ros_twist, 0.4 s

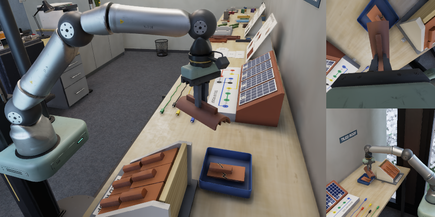R 665 100 207, 2 -1 -100, -62 -79 0, 12. Camera 771 -515 542, -30 81 -49, 95 32 -6

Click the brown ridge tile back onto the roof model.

twist: {linear: {x: -0.012, y: -0.236, z: 0.063}, angular: {x: -0.01, y: -0.01, z: -0.96}}
gripper: {position: 0.000}
